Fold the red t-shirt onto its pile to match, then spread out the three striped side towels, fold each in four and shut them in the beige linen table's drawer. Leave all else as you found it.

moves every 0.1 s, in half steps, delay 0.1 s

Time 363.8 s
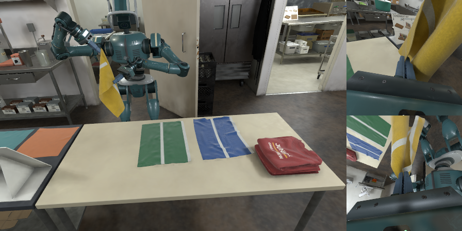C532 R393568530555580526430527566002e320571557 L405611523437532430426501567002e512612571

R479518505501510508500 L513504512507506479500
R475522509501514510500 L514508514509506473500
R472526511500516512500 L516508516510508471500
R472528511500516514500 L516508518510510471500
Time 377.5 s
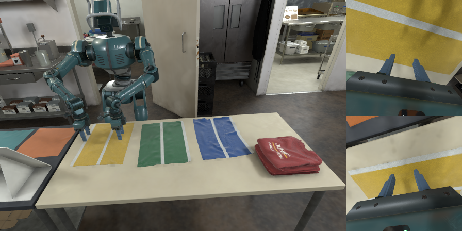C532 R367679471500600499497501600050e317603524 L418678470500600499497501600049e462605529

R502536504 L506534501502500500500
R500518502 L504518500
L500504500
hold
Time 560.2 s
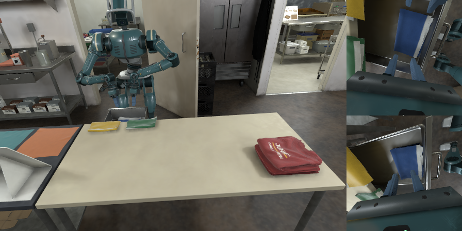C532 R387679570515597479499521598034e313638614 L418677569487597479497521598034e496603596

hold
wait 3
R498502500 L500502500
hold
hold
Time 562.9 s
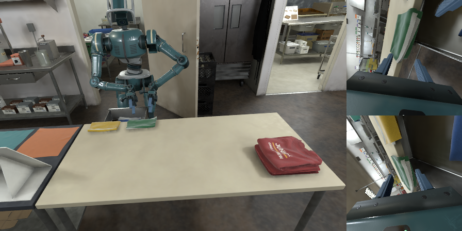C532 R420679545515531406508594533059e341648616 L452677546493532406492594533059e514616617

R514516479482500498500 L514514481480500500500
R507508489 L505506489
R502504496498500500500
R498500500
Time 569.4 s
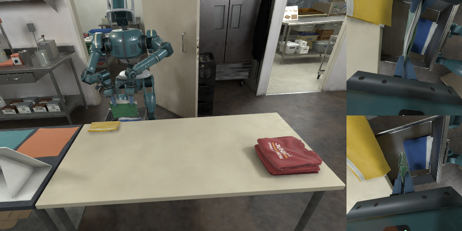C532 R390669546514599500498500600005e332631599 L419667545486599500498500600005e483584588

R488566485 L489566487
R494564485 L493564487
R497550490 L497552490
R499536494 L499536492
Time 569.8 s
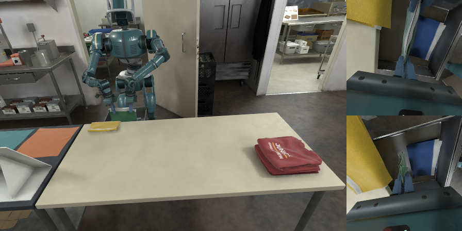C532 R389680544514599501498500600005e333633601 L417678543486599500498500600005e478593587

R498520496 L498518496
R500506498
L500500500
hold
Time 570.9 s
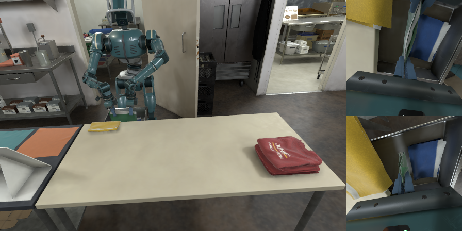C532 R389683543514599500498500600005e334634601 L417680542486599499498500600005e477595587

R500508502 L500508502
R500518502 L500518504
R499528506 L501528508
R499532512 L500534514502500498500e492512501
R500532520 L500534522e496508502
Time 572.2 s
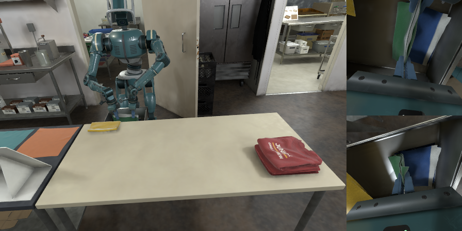C532 R388699557514599501498500600005e329643611 L417697557486599500498500600005e478601588

R496526532 L498524532
R498524532 L498526532e500506502
R500524532 L500524532e500506502
R501524530 L500522532e500506502
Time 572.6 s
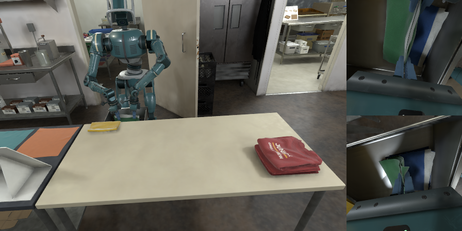C532 R388704563514599501498500600005e327646616 L417702563486599500498500600005e478603589

R499524530 L498522532
R499520526 L499518526
R500514520 L500514518
L501508510
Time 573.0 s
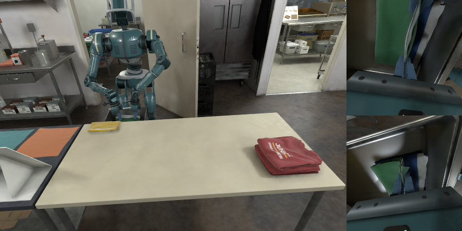C532 R388708569514599501498500600005e325648620 L417706569486599500498500600005e478605590

L500502504
hold
hold
R499504508 L499502506
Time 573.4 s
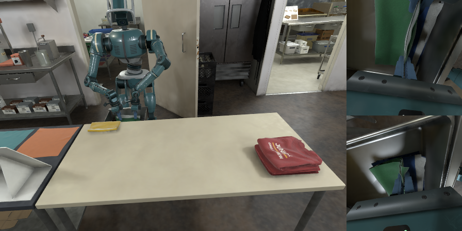C532 R388709570514599501498500600005e325648620 L417707570486599500498500600005e479605590

R500506516498500502510 L501506512500500500510
R500506516498500502508 L501506512500500500508
R499500510500500500513 L501500510500500500509
R499490510 L501490512
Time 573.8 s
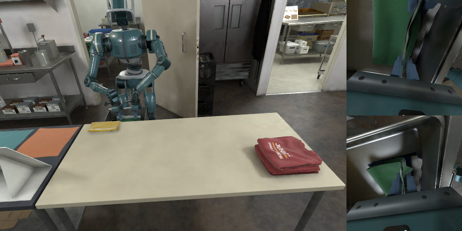C532 R388710573514599500498500600015e324648622 L417707572486599500498500600014e479605590

R499478512500500500507 L501478512500500500508
R499468512 L501468508
R501462506 L499462506
R502458502 L498458502
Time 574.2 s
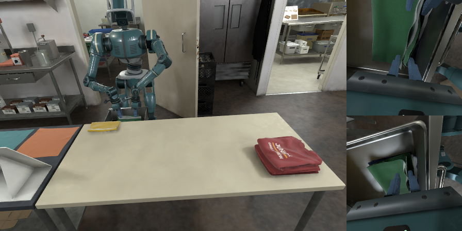C532 R388703575514599500498501600022e322648622 L417701574486599500498500600022e482601589

R500458500502500500505 L500458500500500500504e507468495
R498458498 L500458496
R498458496500500500500 L500458496498500500503
R499458494496500500500 L499458494496500500500
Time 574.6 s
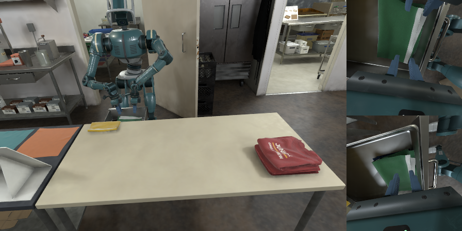C532 R388694574514599500498500600027e321646620 L417692574486599499497501600029e484595589

R499458494492500499504 L499458492494500499500
R495460491490500501500 L499460490490500499500
R493460489486500500503 L499460490486500500504
R491458487482500500500 L497458488482498500500
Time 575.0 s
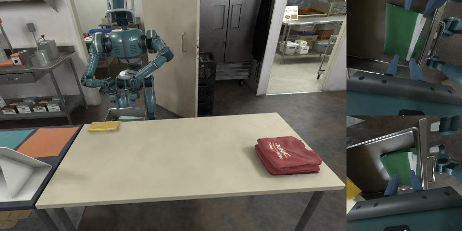C532 R387685573514599492498508600034e319645619 L416683572486599492498508600033e486589589

R489460487482502500500 L497460488482498500500
R491468489484502498500 L497468488484498500500
R493478491488500499500 L499478490488500501500e500484500
R498488496494500499500 L498488496494500499500e494484497
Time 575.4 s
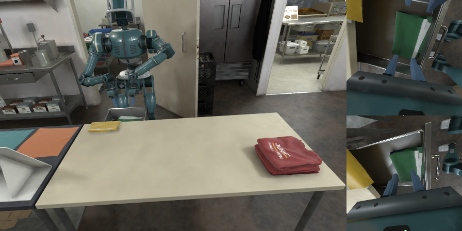C532 R385678570514597481499520598034e315643620 L416676569486597480496520598033e487585589

L498496500498500500500e494492497
R500500500 Le498500500
hold
R498498500498500500503 L500500498498500500503
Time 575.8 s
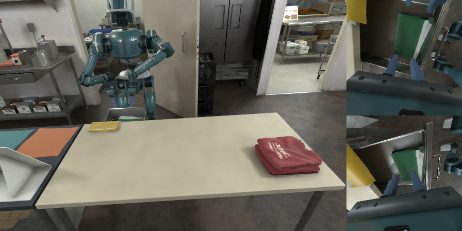C532 R385678570514597480499521598034e315643619 L416675569486597479496521598033e486584589

R491494495492500499500 L496498496494500499500
R481484490486500498506 L489492491488498499507
R470476485478502496500 L482486484478498498500
R462472480471502493503 L476484477470498497503
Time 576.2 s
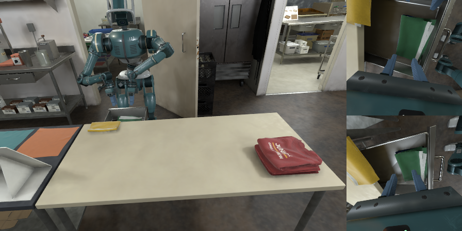C532 R380674567516593467500533594043e310642622 L413673566488594467496533594043e484584588

R458472475467502492500 L472486477468498498500
R459476473467502492503 L473488475468498500503
R461482474469500493500 L475490473466498498500
R461486474469500491503 L477494473466498498503
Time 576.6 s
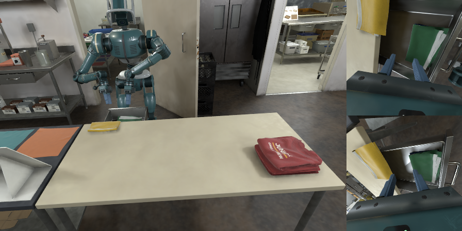C532 R372669562520583448503552585047e299639630 L408671562490585448495552585046e478587586

R461488470467502490500 L475496473466498500500
R463492470467502490500 L477498471466498500500
R465498470469500491500 L477498471466498500500e460524496
R465504468469500491505 L477502473466498500505e456526497
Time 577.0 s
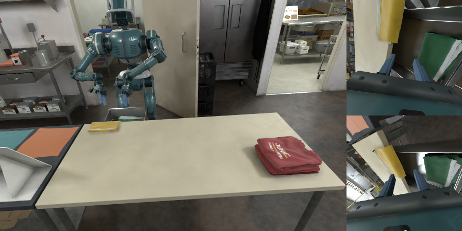C532 R363668555526565428509572568054e291636640 L403670555491567426494574567053e470592585

R466510466469500491500 L479506472466498500500
R467516468471500491500 L479512472468498500500
R470522466471500491500 L479516472468498500500e463556510
R472526465469500489504 L479518472466498500505e472566515
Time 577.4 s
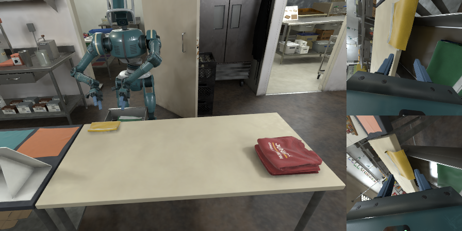C532 R356672547530545416515585551058e290637648 L398673548492547412493588547058e462601586

R472532463471500489500 L481522470466498500500e475574521
R474536465473500489500 L483524472468498500500e477572526
R477534471477500491500 L487522476474500499500e479560526
R484528480485500494500 L492516483480500500500e484542520
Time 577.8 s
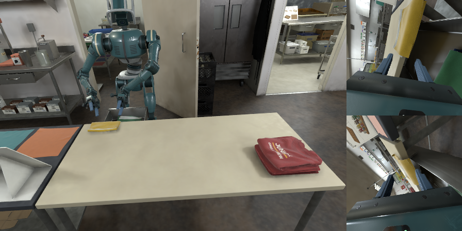C532 R351678541532528410521591536059e300647656 L395678543494528404492596529059e457616591

R493514489492500497500 L495508491
L498504498
L500502500500500500500
hold
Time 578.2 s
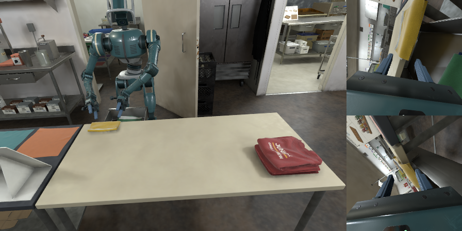C532 R350680540533525409522592533059e303649657 L394679542494524403492597524059e455618592

R500500500500500500503
R500502498497498506500 L500500498
R503504494495496511500 L501502494500498498504e504510504
R507506491492494517500 L500506486498498498500e501516508
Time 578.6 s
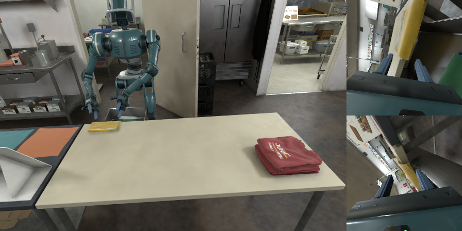C532 R350681539533524409517593531062e304649656 L394679541494524403493597524060e456619593

R508508487490492521504 L500508482498498498506e495510506
R510508481487490525500 L500508478498498498500e490504503
R511510475487490525500 L499510476
R513508469492494517500 L499510470498500498500e493512507
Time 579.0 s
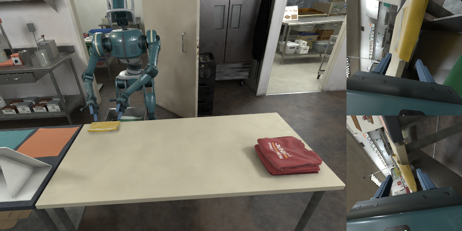C532 R353683535535522409499597523066e307651653 L394681537496523403494597523066e454621594

R514508467495498511500 L498510464e497518512
R514508465497498506500 L500508462498500500500e493516509
R514506465500498504500 L500506464496500500500
R512504463500500502500 L498504464496500500500
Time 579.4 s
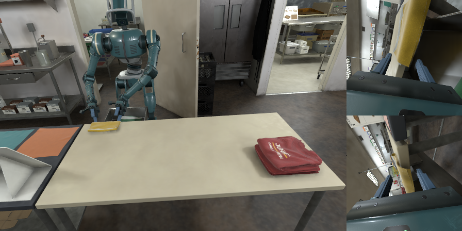C532 R356684527536522409493598521066e311652645 L394683528496520402495598520066e452624596

R512504465500500502500 L500506464
R511504473 L499504470498500500500
R506502481 L500502480
R503500490 L499500492
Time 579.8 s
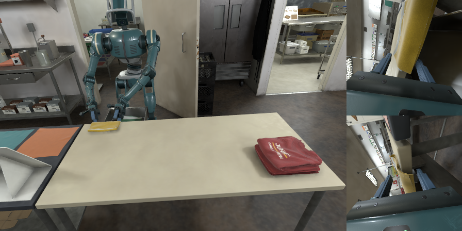C532 R358685522536522409492598521066e314652639 L394684522496519402495598519066e449625597

hold
R500500500
L500500500
R500500500500500500487 L500500498500500500487
R500498498 L500498498
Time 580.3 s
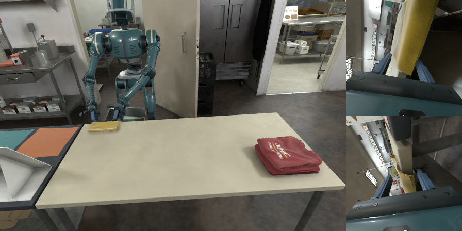C532 R358685522536522409492598521066e314652639 L394684522496519402495598519066e449625597

R500496498500500500474 L498496498500500502475
L500494498
R500496500500500502479 L500494498500500500480
L500494498
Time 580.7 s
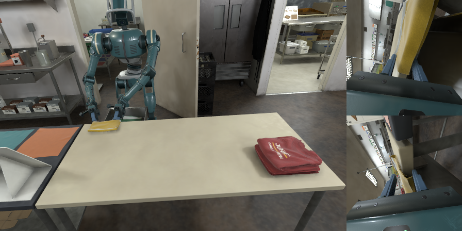C532 R358684521536523409492597521031e313651639 L394683521496519402494598519031e449624596

R498494500500500500482 L500494498500500500482
L500494500
R500492498500500500491 L500494500500500500491
R500492498498500500493 L500496500500500500493
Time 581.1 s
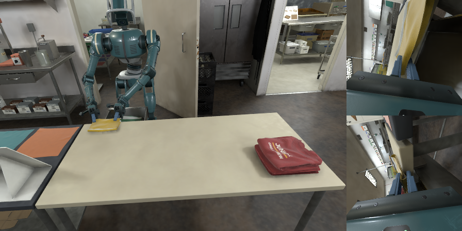C532 R358684522536523409492597522012e312650639 L394681521496519402494598519012e450624596

R500492498498500500494 L500496500500500500494
R500494498498500500495 L500496500500500500494
L502498500500500500494
hold
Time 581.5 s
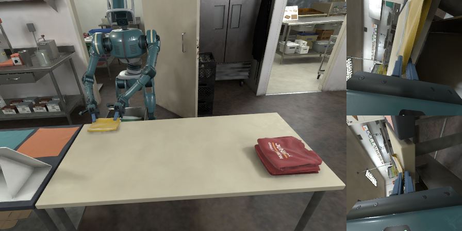C532 R358683522536522409492598521005e312651639 L394681521496519402494598519011e450623596

hold
R499490508504500500490 L499492510504500500500
R500480518508500499500 L500482520510500501500
R501472530516500498500 L501470528520500500500e535460476
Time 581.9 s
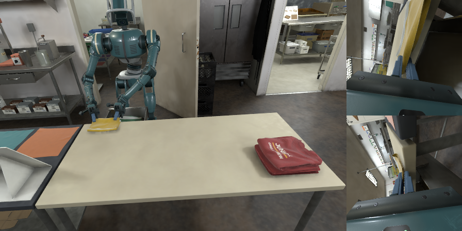C532 R358681523536525410492597523004e307648639 L394679523496522403494597523011e453621594

R502462536525500495500 L500462532528500499500
R502460534531502495500 L501458530532502500500
R501464528535502496500 L501462526532502500500
R501468524537502496500 L502464520532502500500
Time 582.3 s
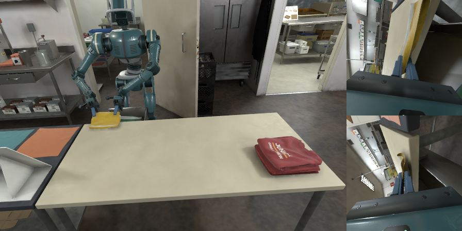C532 R358673530535538415495592539004e291632631 L394671529495540409494591541011e462611589

R502470520537502496500 L502466518532500500500
R502470518537504496500 L504468519532500500500
R502470518536504498500 L504470519532502500500e521458490
R506470523536502500500 L504470519532502502500e517454490
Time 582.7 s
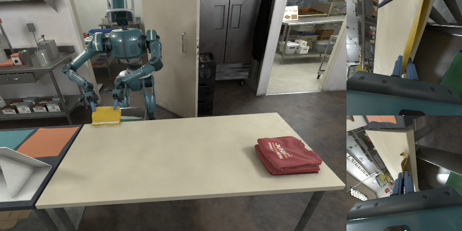C532 R359665534535561429499576565004e285618623 L395663534494563423495577564011e467602587

R508470523536502500500 L506468521534500500500e519462494
R509468525538504502500 L509468525536500500500e521466496
R511468525538504502500 L513470526536502500500e519464496
R517470526536502502500 L515472524534502500495e518468498
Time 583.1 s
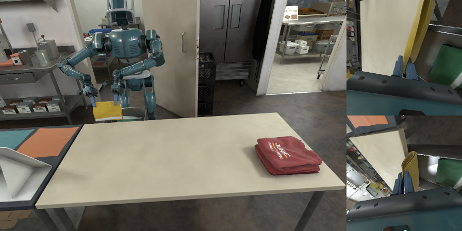C532 R360659539533576444500559581004e285611617 L396657539493579439495561579009e471594586

R518472522534502504500 L516472522534502500495
R520476520536502504500 L520476520536500500495
R522484519536502504500 L522482519536500500500
R527492513536500506500 L528492515536500500500
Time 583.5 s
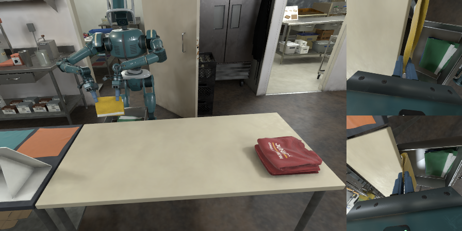C532 R365653545530590468500533594004e290607609 L400651544493593464496535593009e475590586

R533500510534498506500 L533500512536502502500
R543510509534498506500 L543512509536502502500
R551520508531498507500 L549520507534502502500
R552530504525498507500 L552532506528500499500
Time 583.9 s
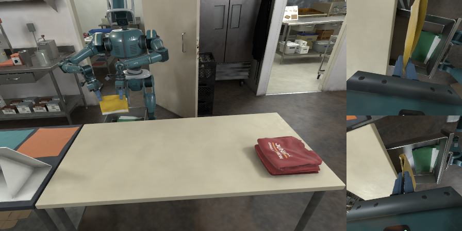C532 R374655547526596492498509600004e302608599 L409653546491599490497510599009e479592587

R546540503518500504500 L546542503520500500500
R532552500510500501500 L532552502510500499500
R521560496 L521560496
R511564493 L513564493e498524504
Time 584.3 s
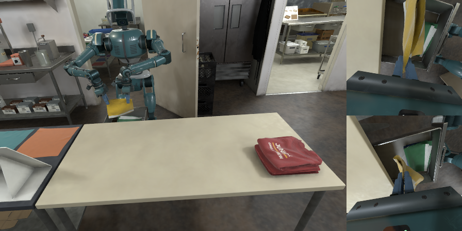C532 R381666547524597501497499600004e311612595 L417664546491600500497500600009e482598589

R507564493 L507562493
R503552492 L505550494
R503536494 L502538496
R500518498 L500520496
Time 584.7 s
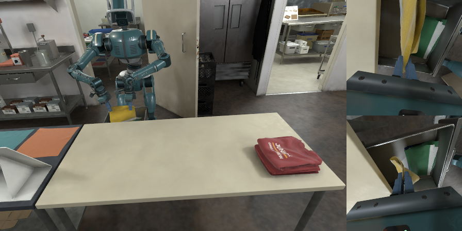C532 R382677545524597501497500600004e314617596 L418675545491600499497500600009e480602589

hold
hold
R500500500
hold
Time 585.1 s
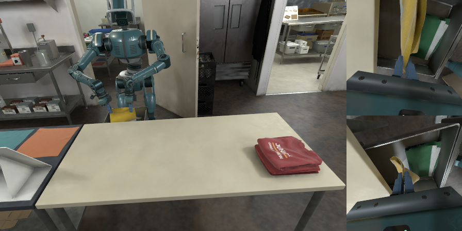C532 R382678545524597501497500600004e314617596 L418676545492600499497501600009e480603589

hold
hold
R500504502 L500504504
R500510502 L499512508
